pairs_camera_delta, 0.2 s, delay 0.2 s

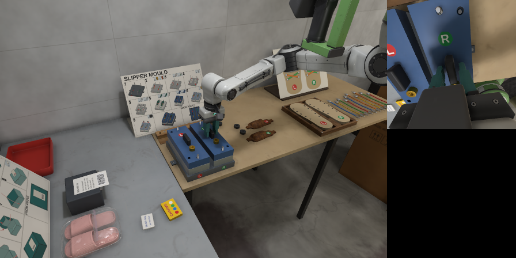R 74 13 1065, -1 81 58, 90 -24 35, 32. Base. Camera 717, 1 -81 -58

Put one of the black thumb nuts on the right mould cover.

position x=+27 y=-44 z=-4 rotation rx=+0.0 ry=-0.4 rz=-0.1
